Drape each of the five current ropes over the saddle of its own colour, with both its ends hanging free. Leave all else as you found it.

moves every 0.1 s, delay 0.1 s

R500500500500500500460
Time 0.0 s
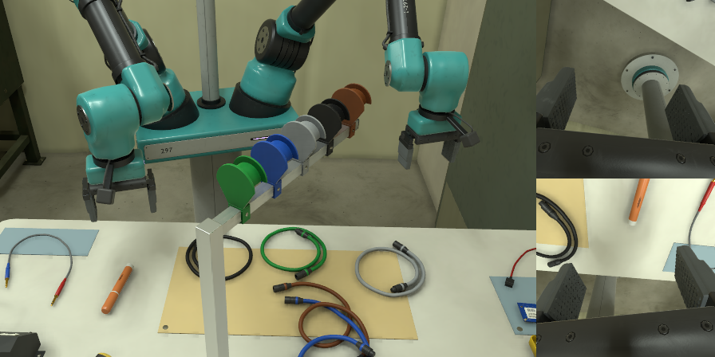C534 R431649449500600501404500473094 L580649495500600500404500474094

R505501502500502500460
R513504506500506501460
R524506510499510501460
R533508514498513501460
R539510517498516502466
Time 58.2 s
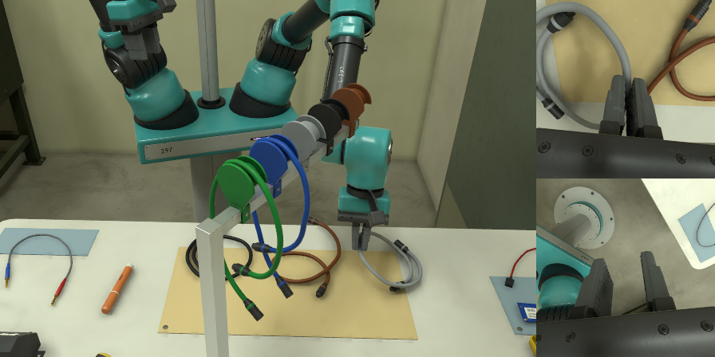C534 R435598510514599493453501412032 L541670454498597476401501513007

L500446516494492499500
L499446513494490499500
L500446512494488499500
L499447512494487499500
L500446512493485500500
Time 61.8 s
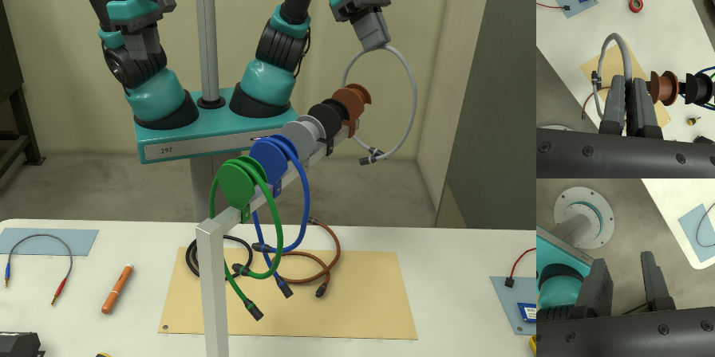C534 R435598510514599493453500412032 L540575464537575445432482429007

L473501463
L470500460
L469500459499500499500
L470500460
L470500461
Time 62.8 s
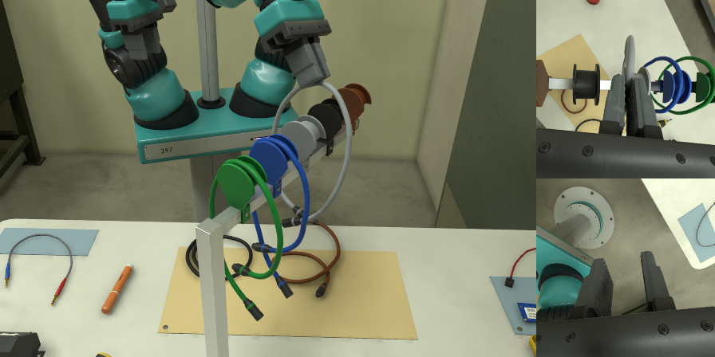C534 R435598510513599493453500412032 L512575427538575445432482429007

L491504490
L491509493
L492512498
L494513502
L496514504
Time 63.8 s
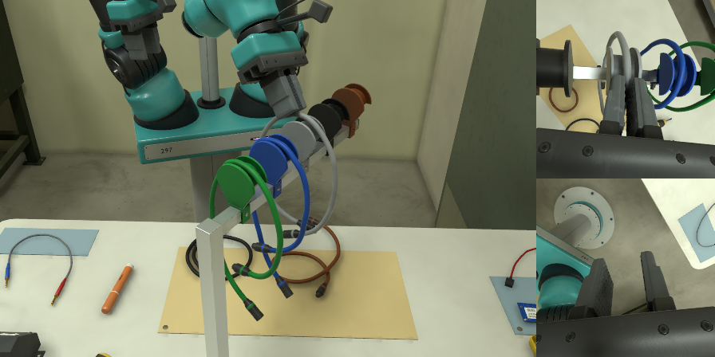C534 R435598510514599493453500412032 L504585424538574445432482429007

hold
hold
hold
hold
hold
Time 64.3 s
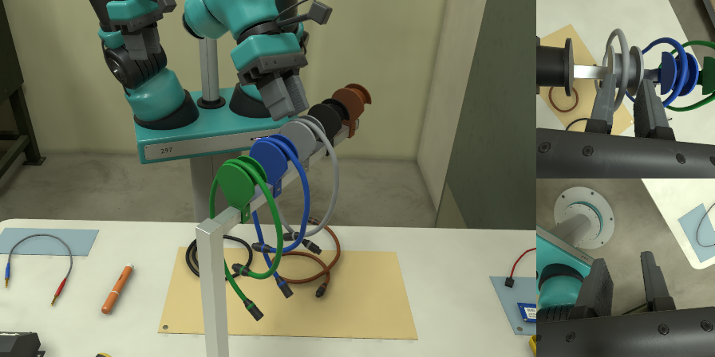C534 R435598510514599493453500412032 L504586425538574445432482429022

hold
hold
hold
hold
L497491504
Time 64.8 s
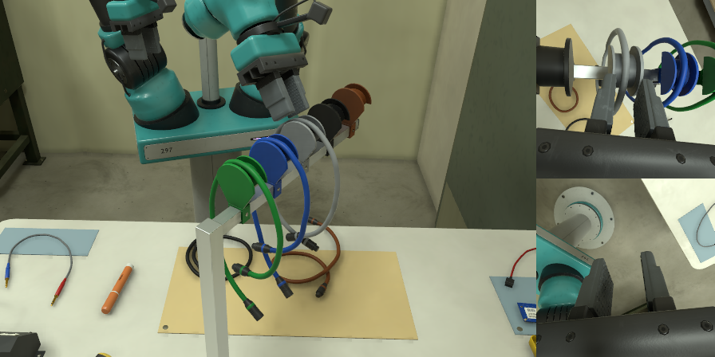C534 R435598510514599493453500412032 L504586425538574445432482429022

L493483509501500501500
L484487515502496505500
L475501518503491511510
L469519518504486516500
L471537514505483519500
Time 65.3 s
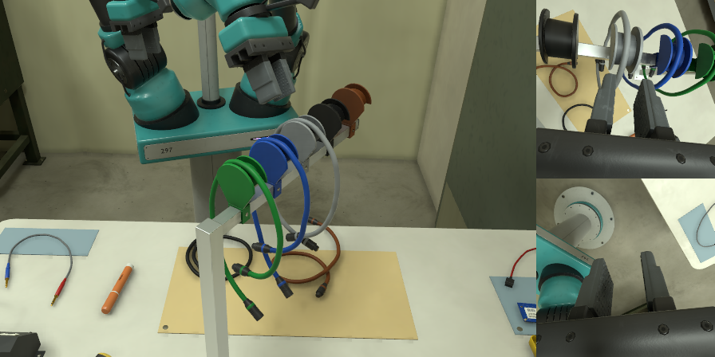C534 R435598510514599493453500412032 L497582431535578449438478424024

L476551509506483519500
L482556506506483518500
L487560504506482517500
L490560503506482515500
L492560503506482514500
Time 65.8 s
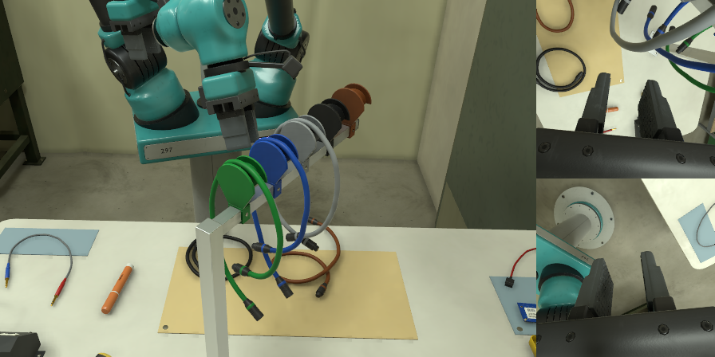C534 R435598510514599493453500412032 L486608436520592467475472407032

L491562504507481512500
L490561506507480510500
L489560508508480509500
L488559510508480508500
L486559511509480507500
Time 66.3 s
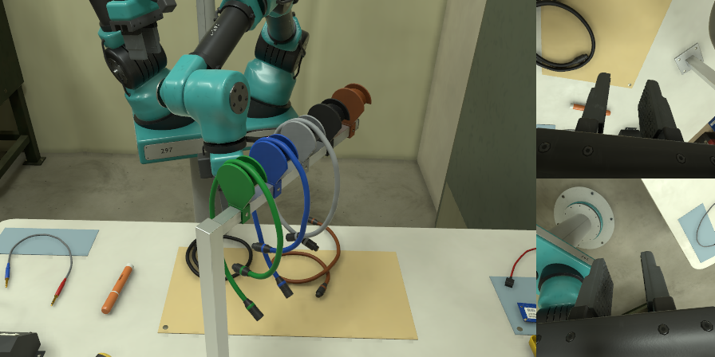C534 R435598510514599493453500412032 L481641438508598484516483403032

L488550510508482506500
L491542508506485505500
L493530506504489504500
L495521505503492502500
L498509502502496501500
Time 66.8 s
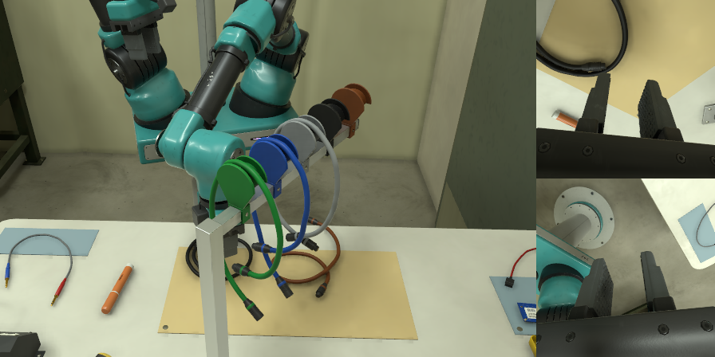C534 R435598510514599493453500412032 L475667443501600499546499411032

L499503501
hold
hold
L505514501
L509529503499499500500
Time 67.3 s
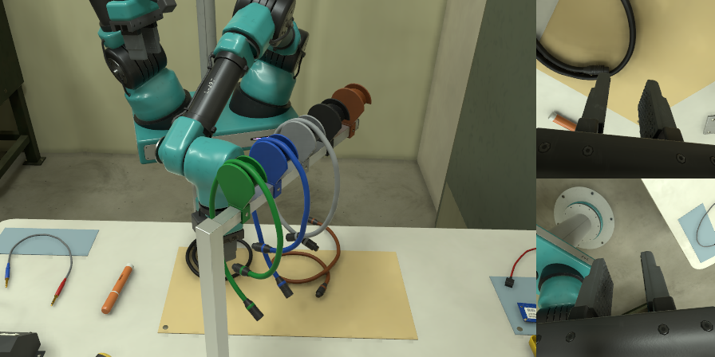C534 R435598510514599493453500412032 L474669444500600501549501413032

L511536504
L509533503
L506526502
L502516501500500500468
L501507500
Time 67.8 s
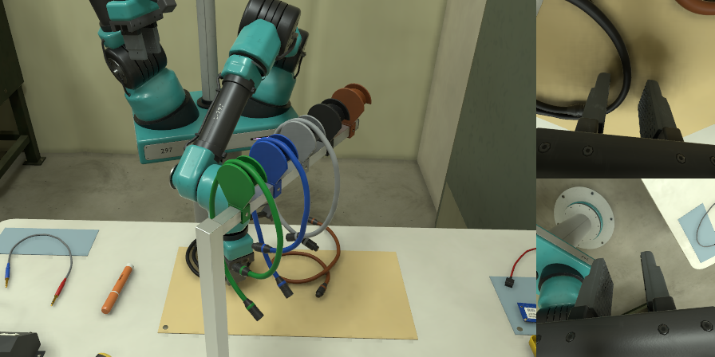C534 R435598510514599493453500412032 L478685445500600500550500413032

hold
L500501500
hold
hold
L500499500
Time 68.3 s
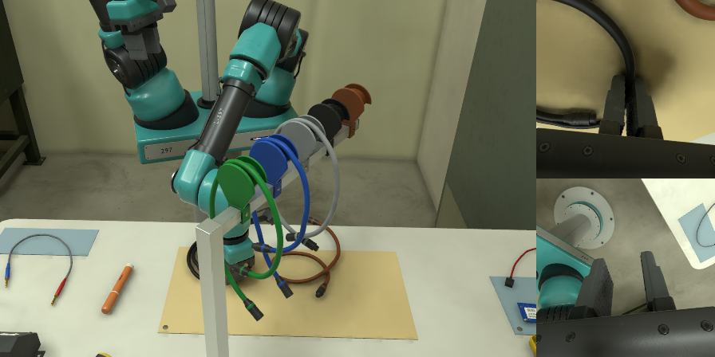C534 R435598510514599493453500412032 L479687445500600500550500413007

L500492500
L500483500
L502472502500501500500
L504463504500503499500
L508454509500506499500
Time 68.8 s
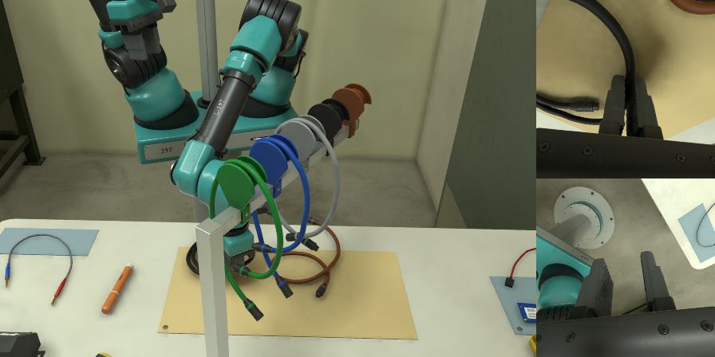C534 R435598510514599493453500412032 L479680446500600500550500413007

L512449512499508498500
L516446514499509498500
L517447514499510498500
L520448513499511497500
L522449513499513496500
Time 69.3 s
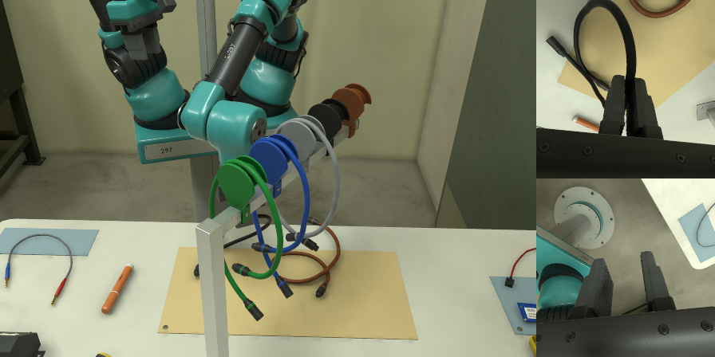C534 R435598510514599493453501412032 L486653452503600498536497407007

L525451514499516495500
L527453515499517494500
L529457516499518493500
L531458516499519492500
L534458517500519491500
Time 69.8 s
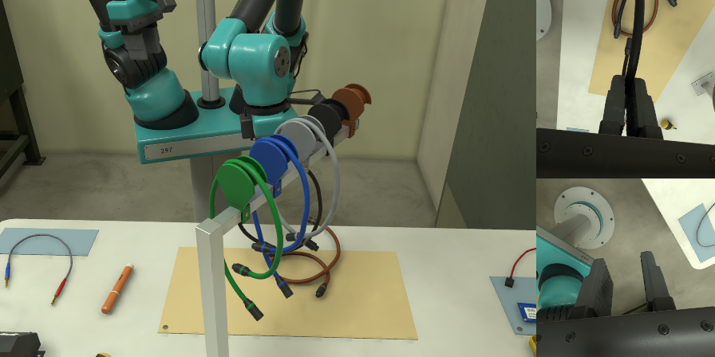C534 R435598510514599493453501412032 L500627460511599493507492401007

L534459517500518491500
L535459517499517491500
L535460516499517490500
L535459513500517490500
L534459509499517490500
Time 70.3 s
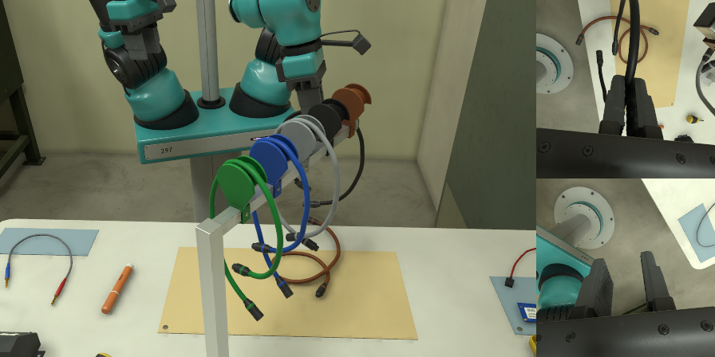C534 R435598510514599493453501412032 L519605469524596485471493405007

L531463505498515490500
L527466501498514491500
L522472498499511492500
L518477498499509494500
L513483498499507495500
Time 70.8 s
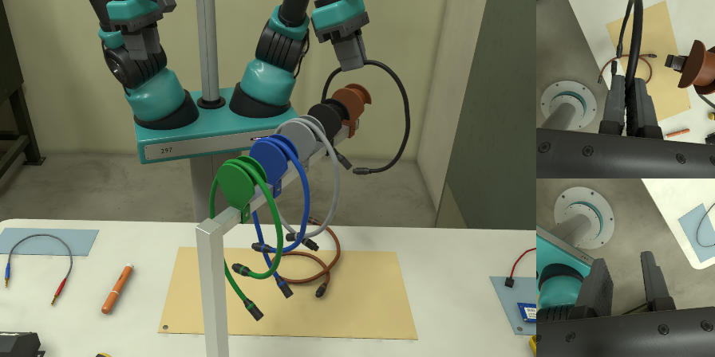C534 R435598510514599493453500412032 L535585471534590475445498416007

L509488499499505496500
L505494499
hold
L500499500
hold
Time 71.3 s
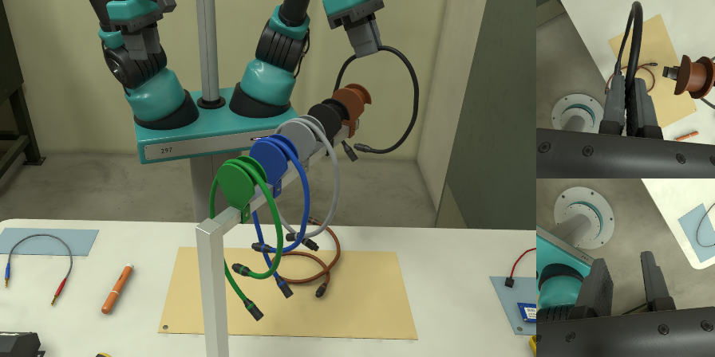C534 R435598510514599493453500412032 L539580470537588471439500421007

hold
hold
hold
hold
hold
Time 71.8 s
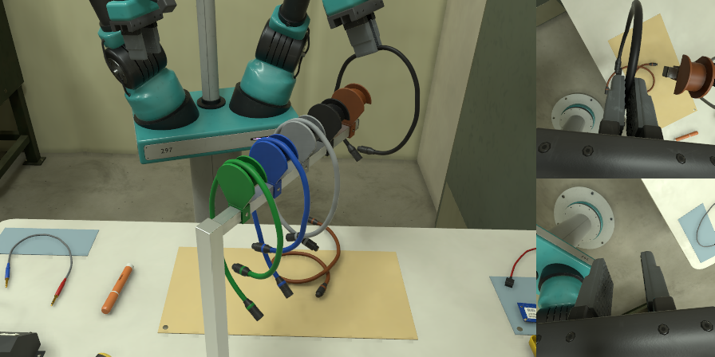C534 R435598510514599493453500412032 L539580470537588471439500421007

hold
hold
hold
L494500493
L487500485
L481500477
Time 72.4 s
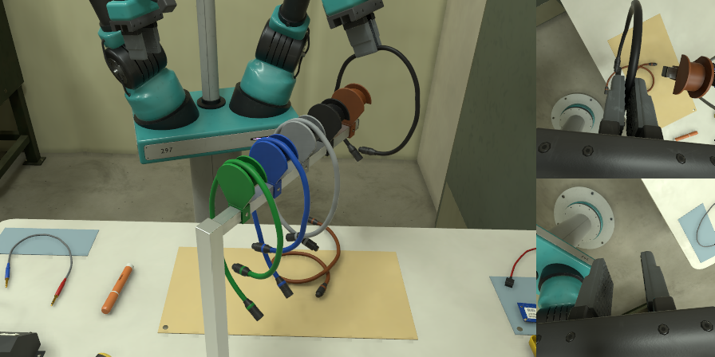C534 R435598510514599493453500412032 L538580469537588471439500421007

L477500471
L473501465
L471500462
L473500464
L478500471
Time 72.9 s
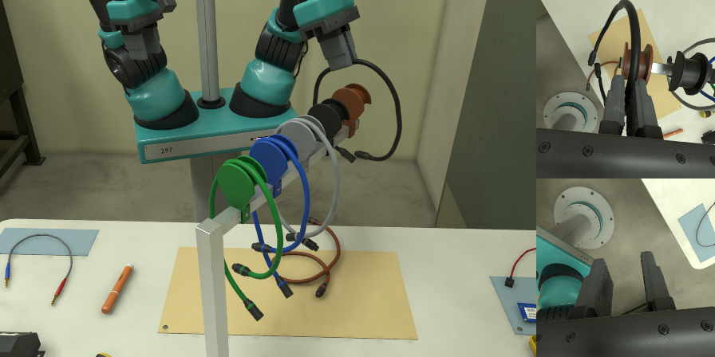C534 R435598510513599493453500412032 L525580453537588471439500421007

L483500477
L486500482
L488502486
L489505490
L492509495
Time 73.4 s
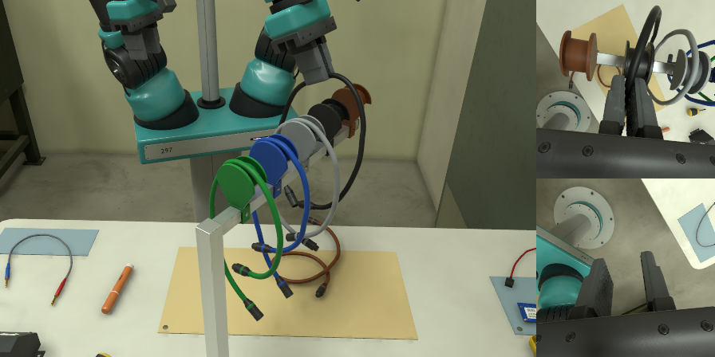C534 R435598510513599493453500412032 L515580441537588471439500421007

L493512499
L494513503
L494514504
L495512503
L496510502
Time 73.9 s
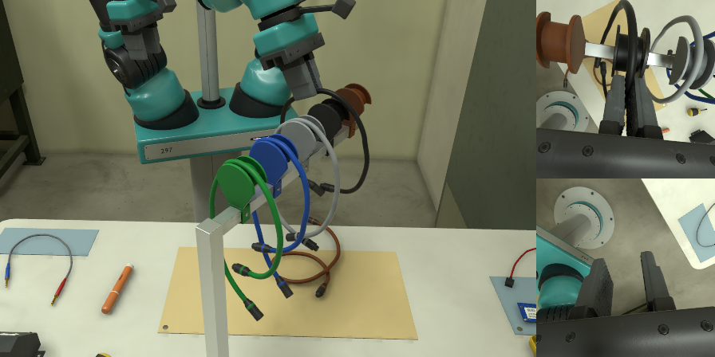C534 R435598510514599493453500412032 L511586441537588471439500421007

L498505502500500501500
L500501501500500501515
hold
hold
hold
